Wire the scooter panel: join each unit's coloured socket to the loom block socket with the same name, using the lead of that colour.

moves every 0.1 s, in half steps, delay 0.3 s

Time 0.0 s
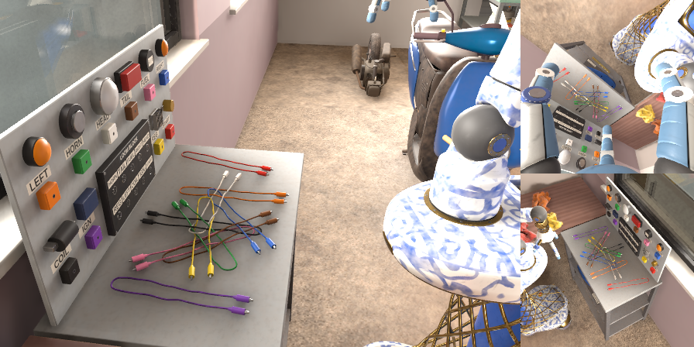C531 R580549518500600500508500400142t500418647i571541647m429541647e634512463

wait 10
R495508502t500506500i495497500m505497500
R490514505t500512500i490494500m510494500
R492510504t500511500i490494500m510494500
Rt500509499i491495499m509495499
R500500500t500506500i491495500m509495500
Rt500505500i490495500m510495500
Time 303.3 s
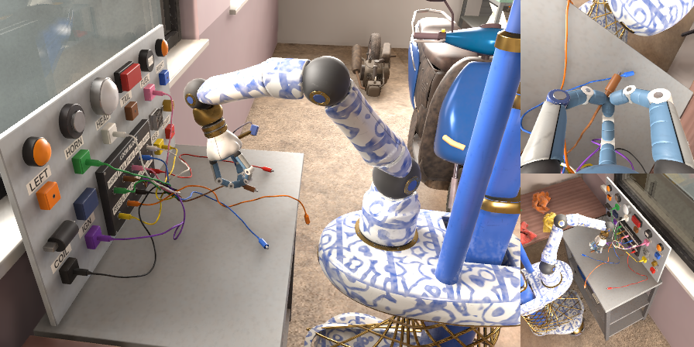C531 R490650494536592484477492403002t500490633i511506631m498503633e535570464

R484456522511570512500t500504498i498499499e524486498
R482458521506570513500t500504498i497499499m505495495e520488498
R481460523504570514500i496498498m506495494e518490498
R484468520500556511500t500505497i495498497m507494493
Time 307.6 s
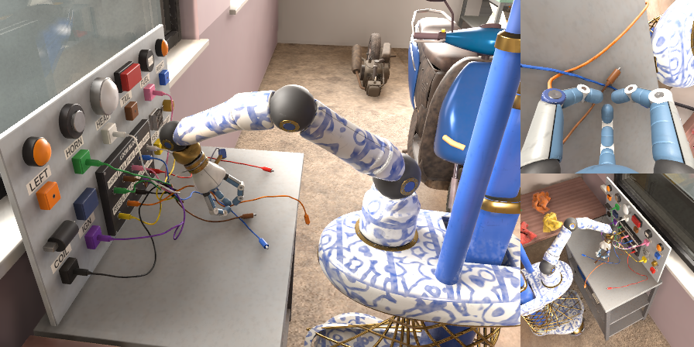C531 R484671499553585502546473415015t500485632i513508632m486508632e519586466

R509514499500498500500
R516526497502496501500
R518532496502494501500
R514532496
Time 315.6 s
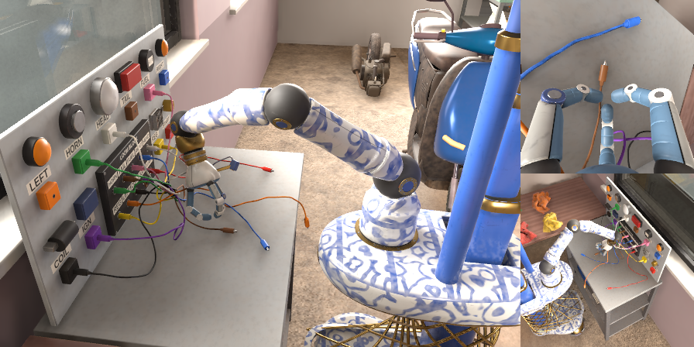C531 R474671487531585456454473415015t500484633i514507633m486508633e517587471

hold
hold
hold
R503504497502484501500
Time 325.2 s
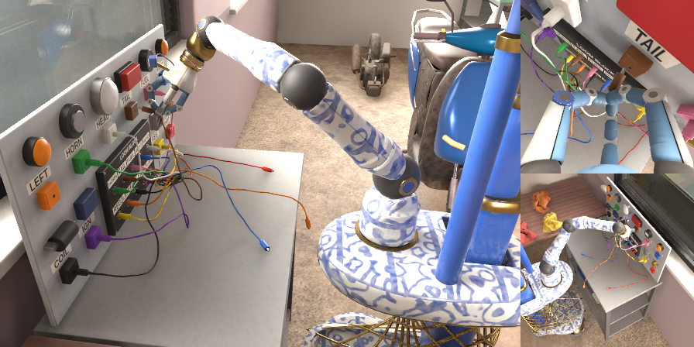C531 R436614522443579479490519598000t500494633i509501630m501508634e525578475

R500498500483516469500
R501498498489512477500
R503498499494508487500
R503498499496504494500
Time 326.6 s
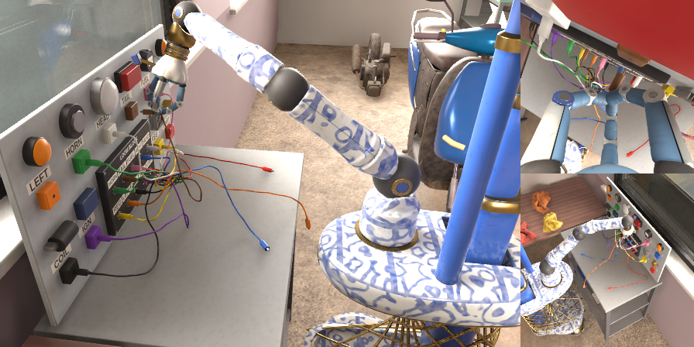C531 R437613521466590472515535593000t500494633i509501630m501508634e518586492

R491500501501498503500
R491500501
R491498501
R490498503501502503500
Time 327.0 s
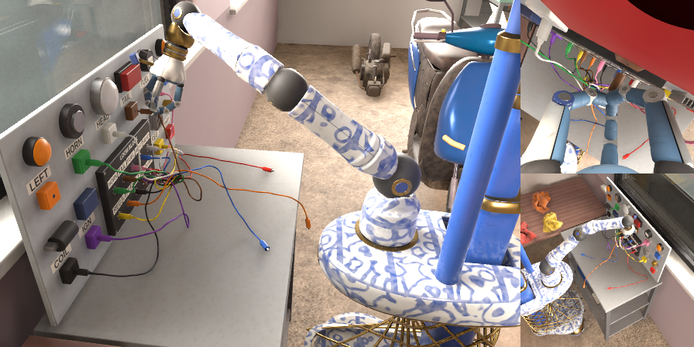C531 R435613522465589472512534593000t500494633i509501630m501508634e517587493

R490498503502504513500
R490498499502508524500e512474430
R488502498503510529500
R485502501505510527500
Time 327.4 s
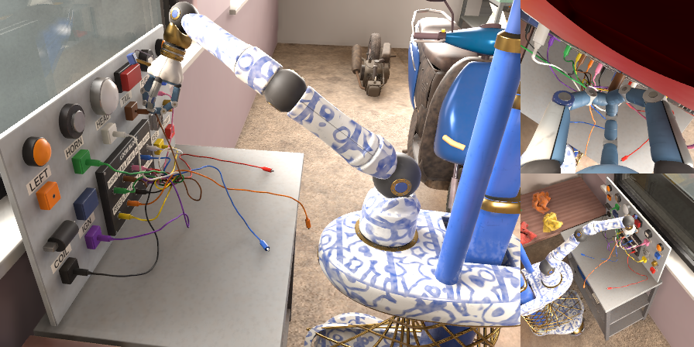C531 R433613522463589473512534593000t500494633i509501630m501508634e517587495

R482504502505508523500
R480504502503506516500
R481502500503504510500
R477500500
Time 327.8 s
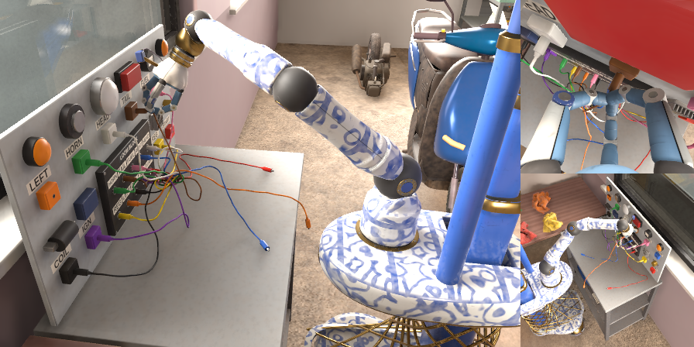C531 R431613522444580478512534593000t500494633i509501630m501508634e521581479

R476500502
hold
R485500501
R494500500
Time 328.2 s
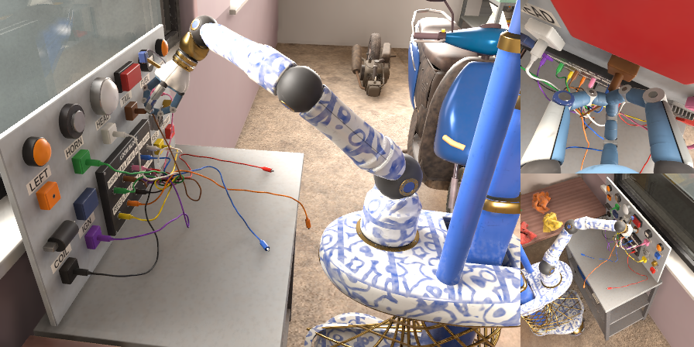C531 R431613522441578480512534593000t500494633i509501630m500508634e522580477

R500500500
R503500499
R503500499
R502500501
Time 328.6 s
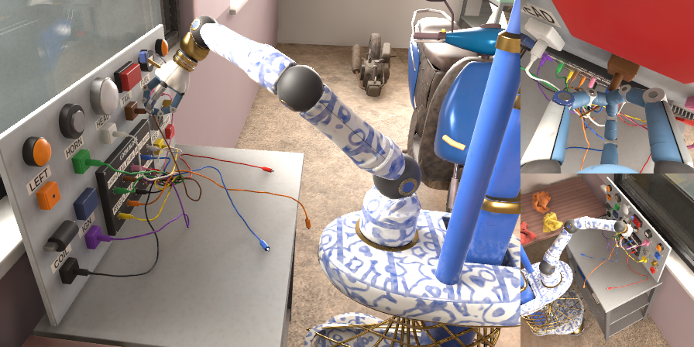C531 R431613522440578480512533593000t500494633i509501630m501508634e523579476

hold
R502498501
hold
Ri485495489m517484480
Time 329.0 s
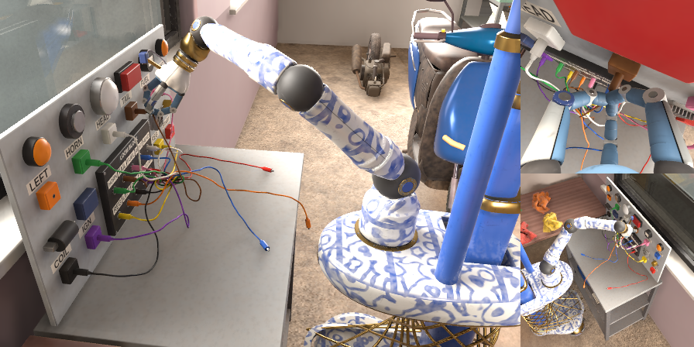C531 R431614522440578480512533593000t500494633i509501630m501508634e523579475

Rt500509491i489497492m511487485
Rt500498497i498502499m498495494
Rt500491499i504505502m488501498
Rt500491500i505506503m486502499
Rm490502501
Ri502503501
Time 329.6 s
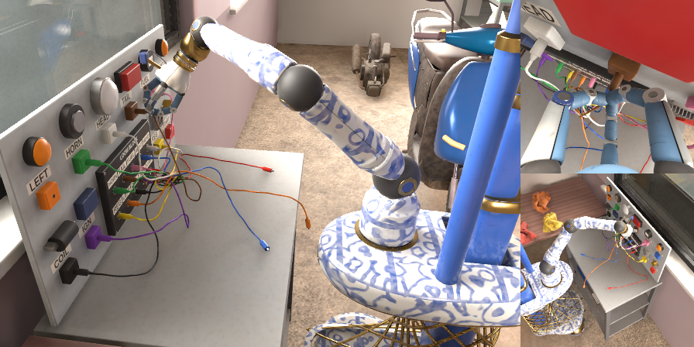C531 R431613522440578480512533593000t500493632i509501629m499507632e523579475

hold
hold
R502498501
R506496500
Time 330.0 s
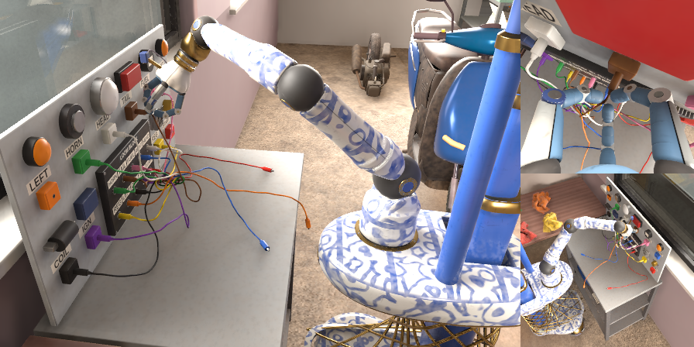C531 R432613522440578480512533593015t500485632i513507632m487508632e523579475

R515492501
R527484503501498498500
R551472512505490498500e520480498
R574468520512476496500e526474505
R583476529521456495500e522476523
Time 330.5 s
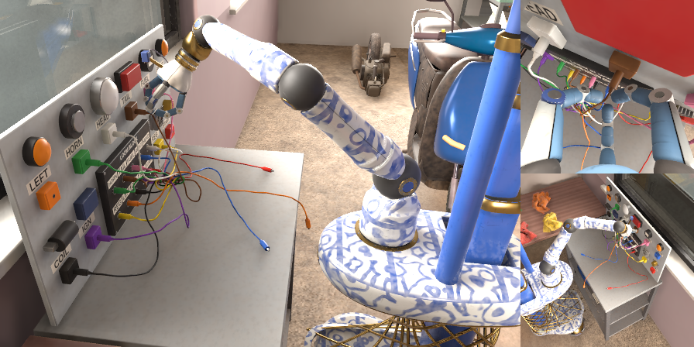C531 R433613522440577480512533594015t500484633i513507632m487508632e524578475

R580492537528440493500e512486538
R571510544530432494500e502498547
R566520547527428495500e495504551
R562528547525426496500
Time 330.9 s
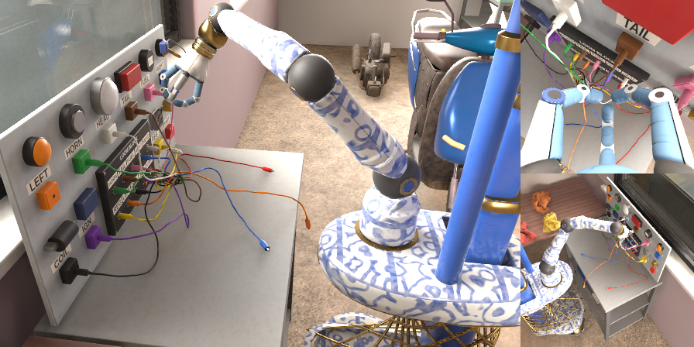C531 R449607527447581476490522597015t500484633i513507632m487508632e530572478

R557534548523424495500e498504559
R555540549520424497500e503504563
R553542548515424499500e504508561
R550546545513424500500e497516556
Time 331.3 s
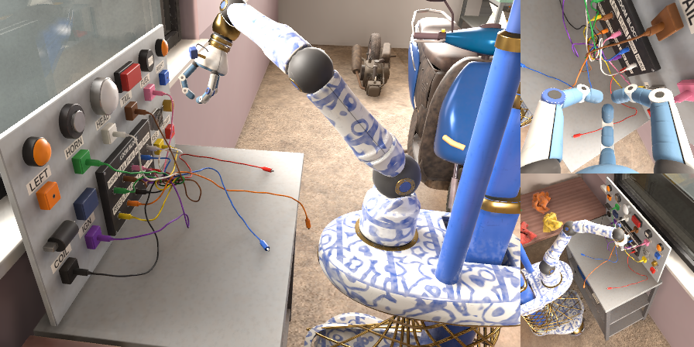C531 R463612536463588470443504582015t500484633i513507632m487508632e529573489

R547550546510422501500e498518559
R545552546506422502500
R543552545501424503500
R542556543499422504500
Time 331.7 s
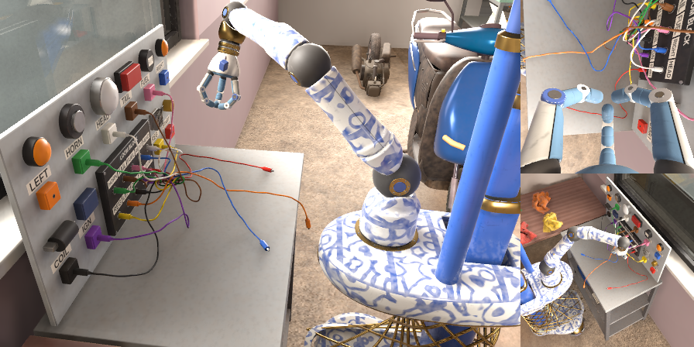C531 R475622546482592465408496538015t500484633i513507632m487508632e530575502

R540558542496424505500
R538560541494424506500
R535562538489424507500
R533564537485424505500
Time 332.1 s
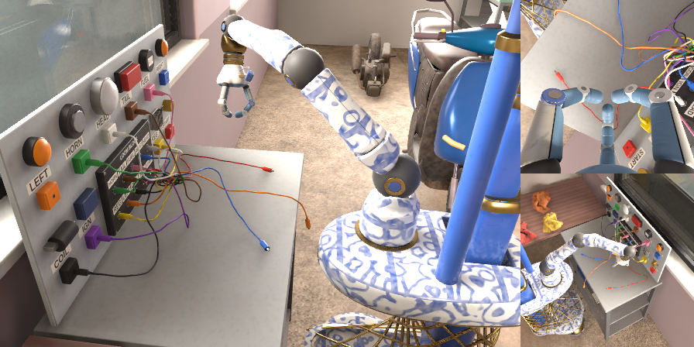C531 R485633555501592460402493482015t500484633i513507632m487508632e527582513

R533568537483426507500e483556543
R533578537483432507500
R532586537483442507500
R525586532488464504500
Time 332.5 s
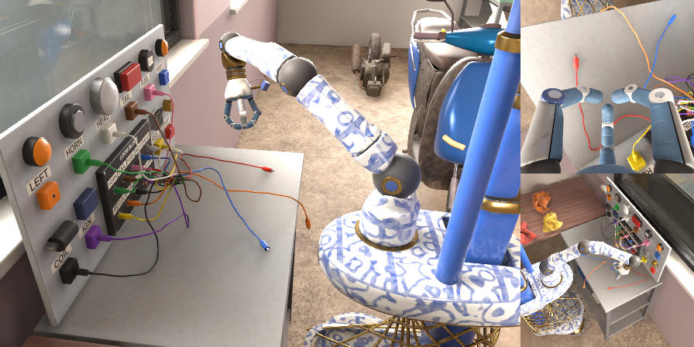C531 R493647563519588457426484434015t500484633i513507632m487508632e524593523

R517576523496486501500
R509556512
R502534505502500501500
R499516502
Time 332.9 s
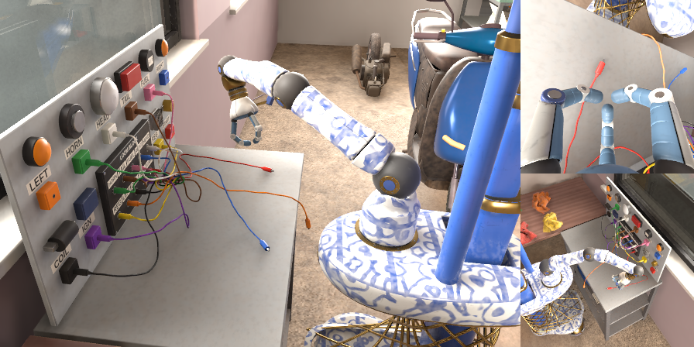C531 R499664571531585456453473416015t500484633i513507632m487508632e523603530

hold
hold
hold
hold
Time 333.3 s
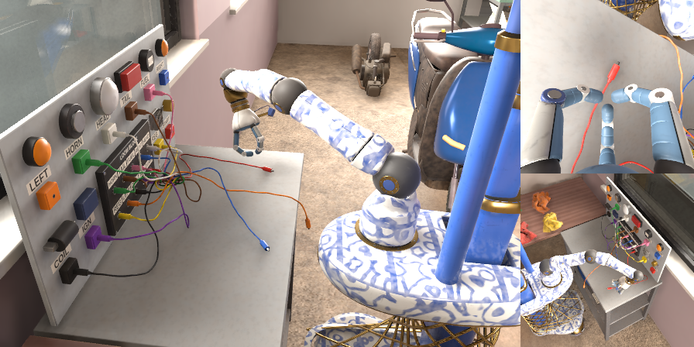C531 R500671572531585457454474415015t500484633i513507632m487508632e522605530

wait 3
R509512486500486500500
R521524471500472500500e482474455
R523532466500470500500e479476450
R521536471500476500500
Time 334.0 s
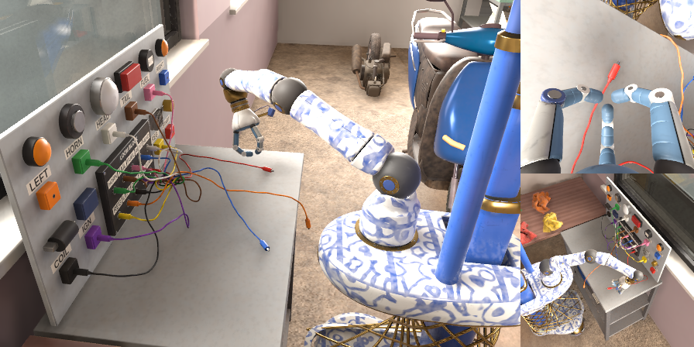C531 R500671572531585457455474415015t500484633i513507632m487508632e522604530

R513532481498486499500
R505524493500494500500t500503500i498499500m502498500
R500518500t500505500i496498500m504497500
R499512502t500505500i500500501
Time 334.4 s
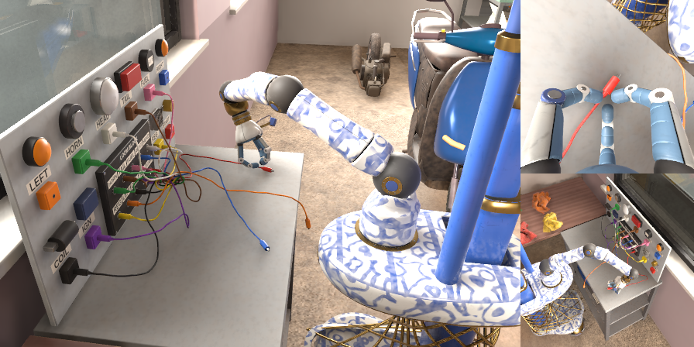C531 R505679565539585464472473408015t500484633i513507632m487508632e519600521

R499514502t500499500i500501501m504497500
Rt500499500i500501501m504497500
Ri501501501m504497500
Ri501501502m504497500
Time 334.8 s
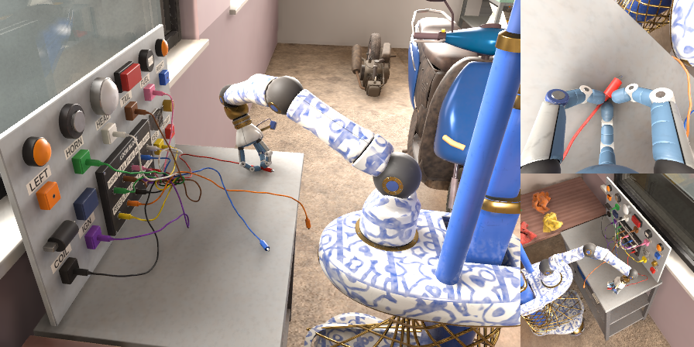C531 R505681565539585464473474407010t500488633i515508631m491505632e518600521

Rm500499500
Rt500503498i496498499m504497496
R501504498
R501496498
R501486498
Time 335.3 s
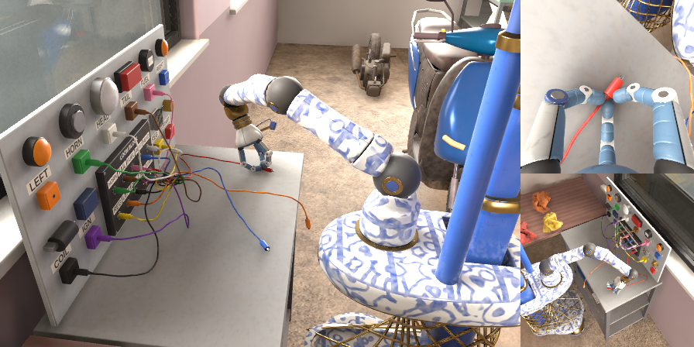C531 R505681565539585465473474407009t500488632i516509631m494504633e518600521

R500476500t500503499
R499472502m504496497
R500470500t500504498i498499499m505496496
R500470500t500504498i497499499m506495496
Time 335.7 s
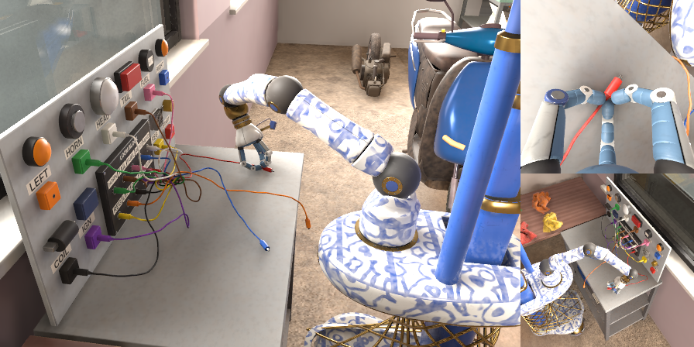C531 R505679565539585464473474407006t500489631i513507630m495504632e519599520

R500472500t500505498m506495495
R500482500i497499499m506494495
Rt500505497i498499499m507494494
Rt500505497
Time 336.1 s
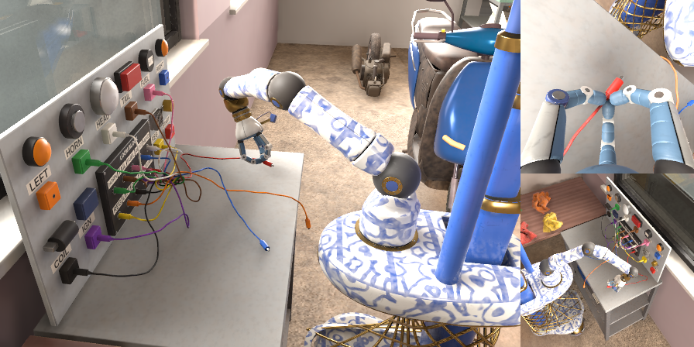C531 R505673565539585465473474407003t500490632i510506629m496505632e520596520

hold
hold
R502486501t500506496i497498498m508493493
R502470501500504500500i496498498m509492493
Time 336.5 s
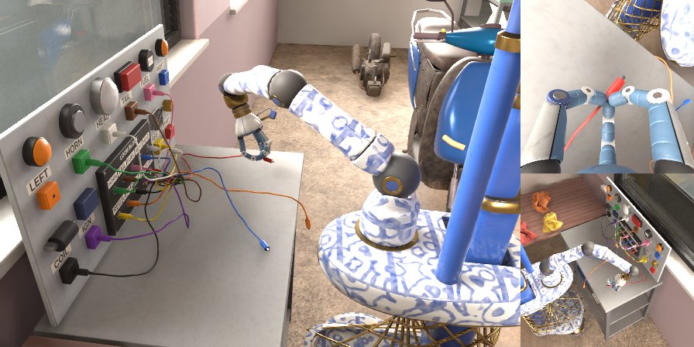C531 R505671565539585464473473407002t500490632i510506629m496505632e520596520

R499450504506516500500e508482494
R493434508513532500500t500507496i496498498m509492492e512478491
R488432511519550500500
R487438512521562501500
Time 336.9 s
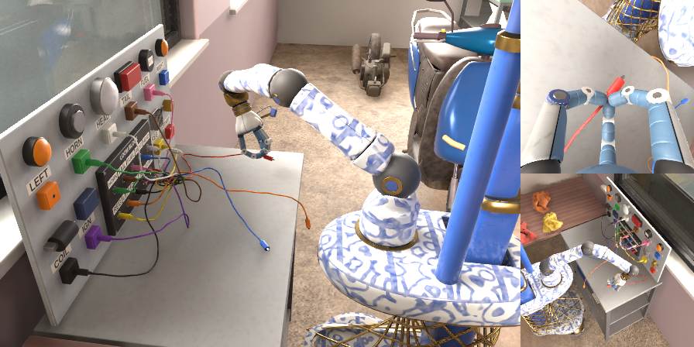C531 R505668565539585464472474408002t500491632i509505629m496505633e521595520

R482448515519568500500m510492492
R476452519517570500500t500509495i494496496m512491490
R469460523515570501500t500510493i492495494m514489488
R463468525512572502500t500512492i490494492m516488485
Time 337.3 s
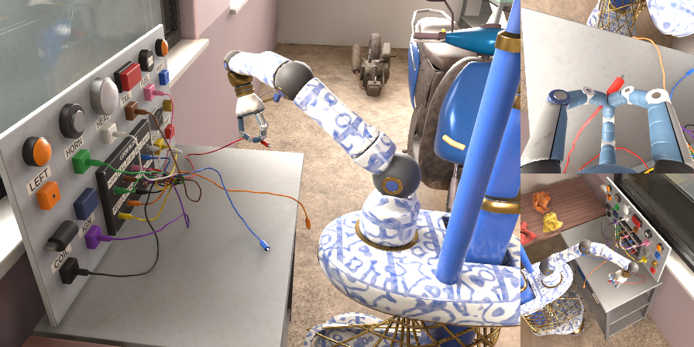C531 R502655567527589464443484419002t500491632i509505630m496505633e524589519

R459482526508574503500t500513490i488494490m518487482e503510516
R454494528503574503500t500514489i487494490m519486481e498516516
R452506528501572503500t500515488i486494489m520485480
R455514526499572504500m520485479
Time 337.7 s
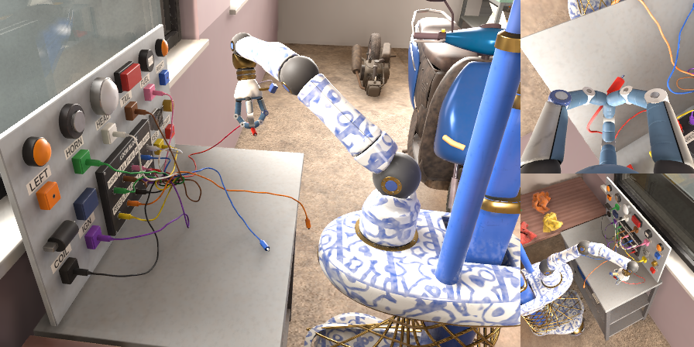C531 R495646572508593465410492457000t500492633i509503629m496506633e527587521

R454522522494572504500t500515488
R454526522492572506500i486494488
R455530520490572505500
R455530518485572505500m521484479
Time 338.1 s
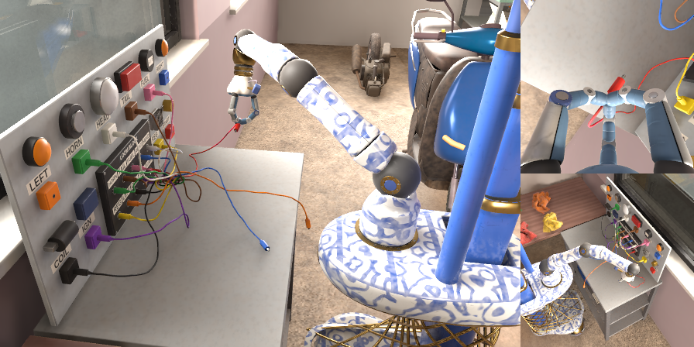C531 R485647578488594467401491509000t500492633i508502629m496506633e527591524

R454530516483570507500e491512497
R454528516480570508500t500515488e487512493
R451526512476568508500i485494488
R449524512473566510500
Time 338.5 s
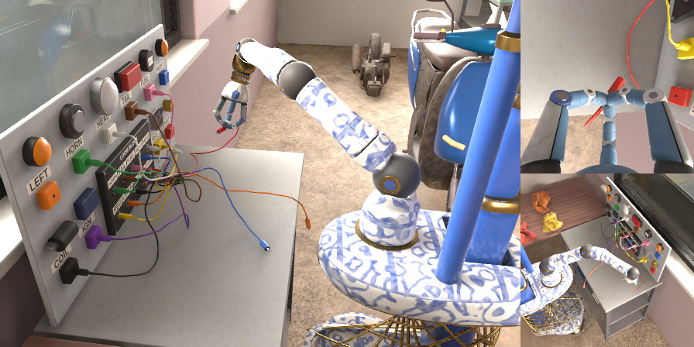C531 R473653582467590471424492564000t500492633i508502629m497506634e526594526

R442522513471564509500t500516488
R437518511474556508500
R430512511481538506500t500516487
R431508509490520505500m521483477
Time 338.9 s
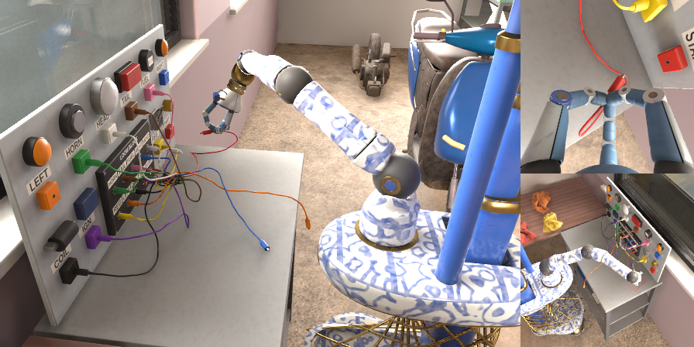C531 R464657585451584475458502591000t500492633i508502629m497506634e524595526

R447504507497508503500
R467502503
R485500501t500515488i486495489m519484480
Rt500512491i490497492m516486484
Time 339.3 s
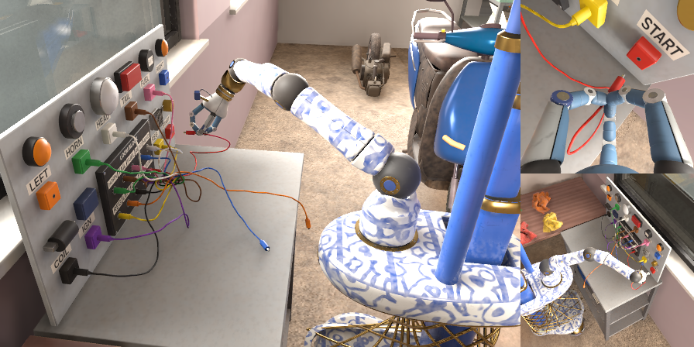C531 R449660588441578479486516598000t500493633i508502630m497506634e522602529

hold
hold
hold
hold
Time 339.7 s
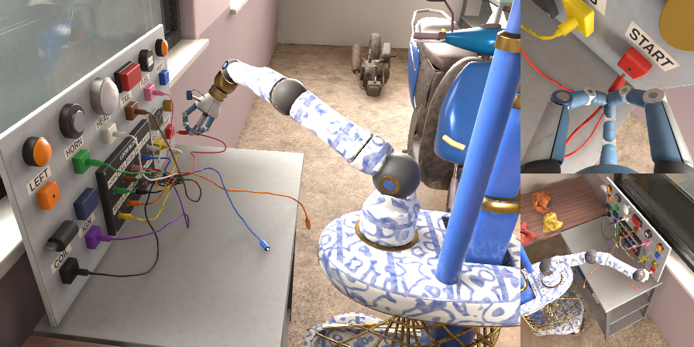C531 R445660588441578480487515598000t500493633i508502630m497506634e522605531

hold
R498500499496506501500
R494498498492510499500
R492496497492512499500
R492498497492512497500
R492498499
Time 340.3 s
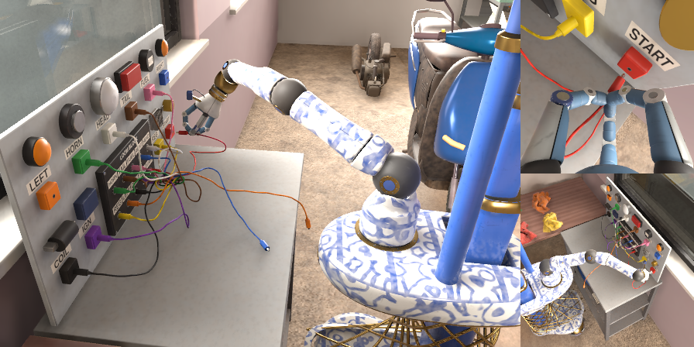C531 R445660588440577480488516598000t500493633i508502630m497506634e522605530

R491500501
R493500502
R493498502499500502500
R491498501501502504500
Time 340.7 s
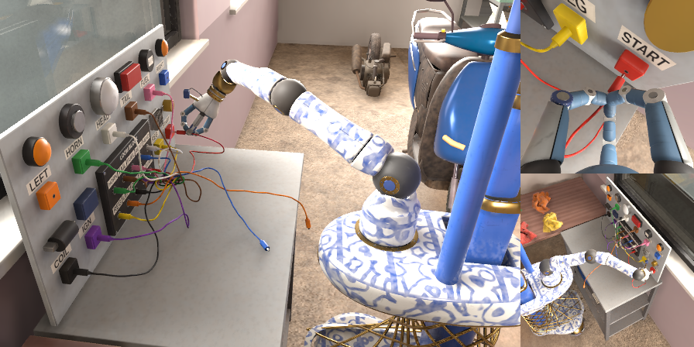C531 R443660588440577480496522598000t500493633i508502630m497506634e522606531

R489500500501504509500
R486500497501504509500t500513490i488495491m518485482
R484500497501502509500t500515488i486495489m520484480
R482500496501502509500t500516487i484494487m521483477
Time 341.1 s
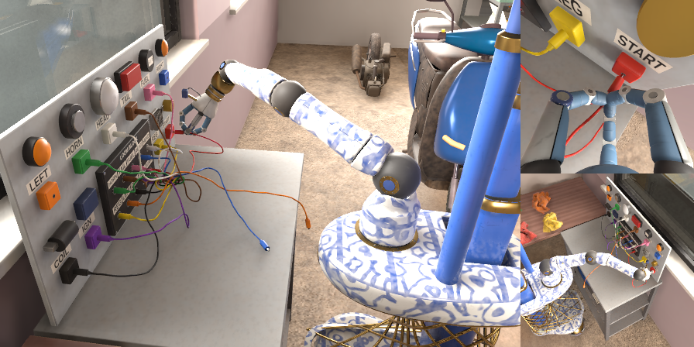C531 R442660588439577480496522598000t500493633i508502630m497506634e522607531

R479500495e491506488
R475500493
R479502495501500503500
R477500494
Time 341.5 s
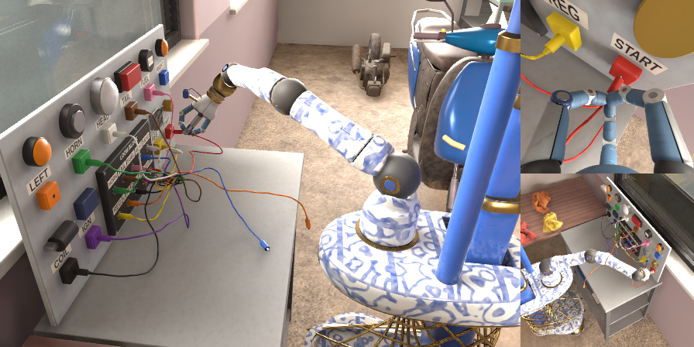C531 R440659588433572483497521598000t500493633i508502630m497506634e521605529

R479500495
R489500496
R496500499
R503500499
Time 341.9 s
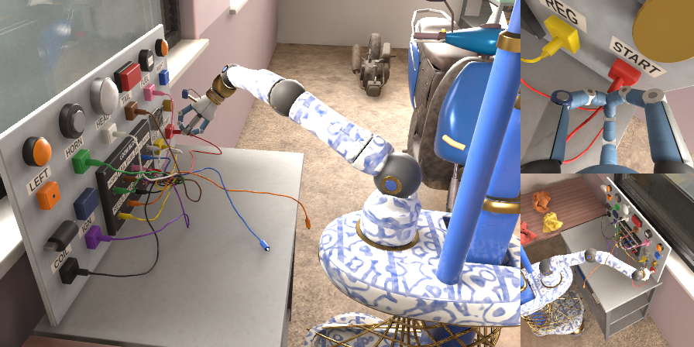C531 R439660588433572483498520598000t500493633i508502630m496507634e521605528

R504500499
R504500499
Rt500513490i488496491m517485483
Rm518485482
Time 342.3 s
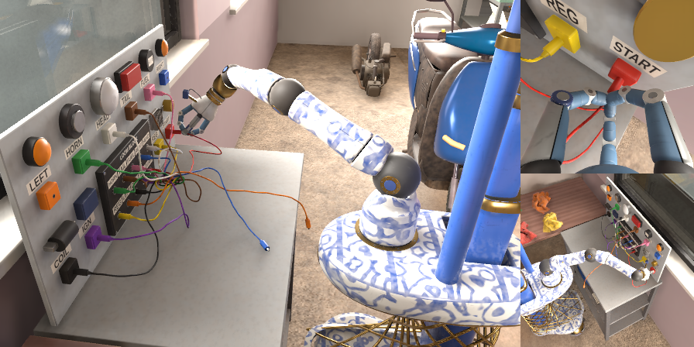C531 R440660588432572483497520598000t500493633i508502630m497507634e521604528

Rt500515488i486494488m520484479
Ri485494487
Rt500510491i489496492m514488485
R504498501t500500496i498502498m501496493
Rt500492499i504505502m491502498
Rt500491499i505506502m490502498
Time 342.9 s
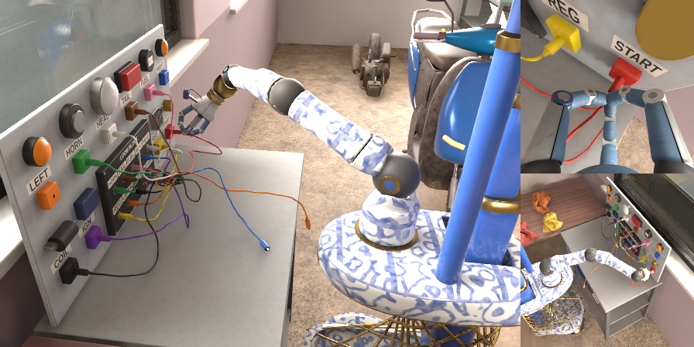C531 R440660588432572483497520598000t500493633i508502630m497507635e521604528

Rt500492501m489502501
Rt500497501m494500501
Rm498500501
Rt500501500
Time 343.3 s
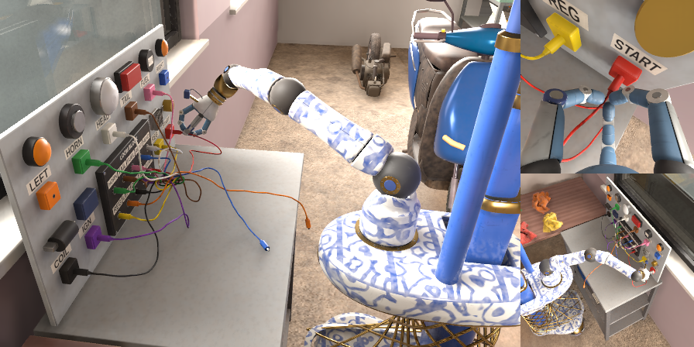C531 R441660588432572483497520598013t500484632i512507632m488508632e521604528

R502498501m501500500
R504496499
R515492501
R528486499
R549472492503494499500
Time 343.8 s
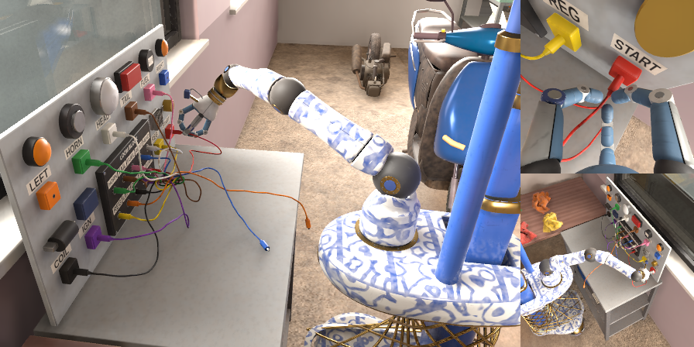C531 R441659588432572483497520598015t500484633i513508632m486508633e521603528

R569460480508486496500
R577460455515472493500
R576464434522456491500
R567472420527444490500e512446443
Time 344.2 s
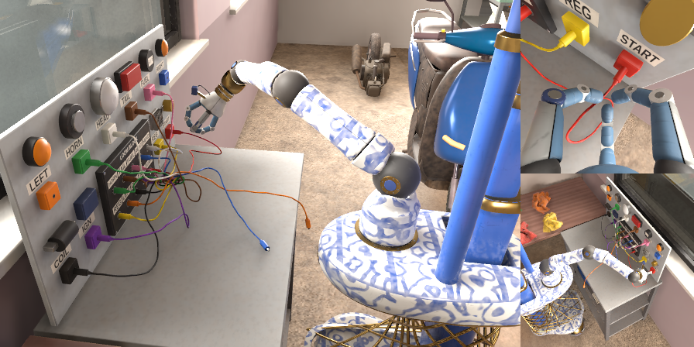C531 R451654587433572482493518598015t500485633i513508632m486508633e524595524

R558480414527440490500
R549486409524436492500
R546490406522434493500
R544494405519434494500
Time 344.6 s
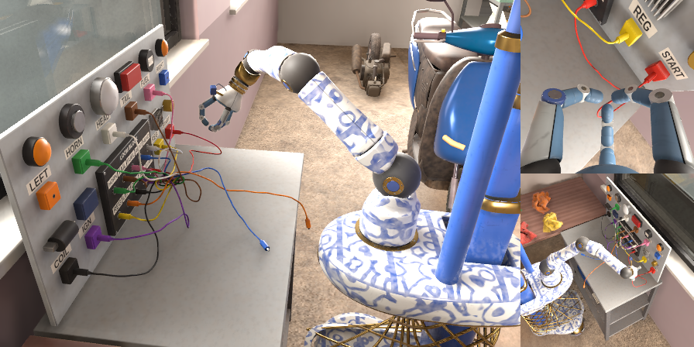C531 R465648571445580475459500591015t500485633i513508632m487508633e527582512

R543496403518434496500e521464448
R538500405515434499500e520470450
R537504403511432498500
R537506401509432499500
